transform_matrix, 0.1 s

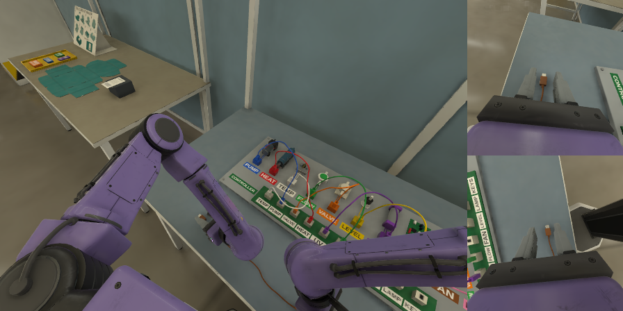R 255 -130 100, -13 -45 -88, -96 29 0, 36. L 369 267 49, 24 83 -50, 96 -28 0, 36. Base. Camera 123 36 695, 61 30 -73, 45 -89 0
right matrix: -0.254 -0.958 -0.132 0.255 -0.846 0.286 -0.449 -0.130 0.468 -0.003 -0.884 0.100; gripper: 0.036
left matrix: 0.144 0.960 0.241 0.369 0.480 -0.281 0.831 0.267 0.866 -0.004 -0.501 0.049; gripper: 0.036
base: 0.000 0.000 0.000

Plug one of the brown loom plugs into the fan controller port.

right matrix: -0.254 -0.958 -0.132 0.254 -0.846 0.286 -0.449 -0.130 0.468 -0.003 -0.883 0.097
left matrix: 0.144 0.960 0.241 0.367 0.479 -0.281 0.832 0.267 0.866 -0.005 -0.500 0.047
